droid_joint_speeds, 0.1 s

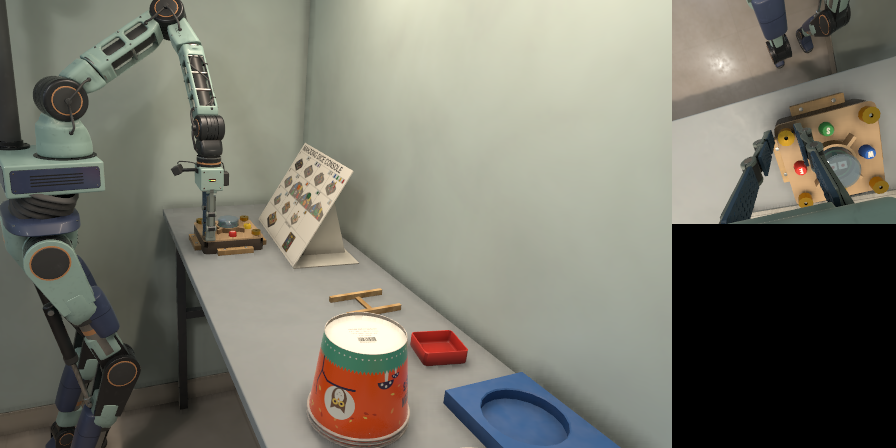R joints -6 49 -50 127 67 38 99, 332 -226 64, -1 -1 -100, 21 98 -1, 36. Torso joints 416. Base. Camera -204 -1501 543, 58 76 -31, 81 -59 7

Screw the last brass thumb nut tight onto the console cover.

[0.33, -0.22, 0.40, -0.03, -0.42, -0.28, -1.96, 0.74, 0.000, 0.000, 0.000, 0.00]
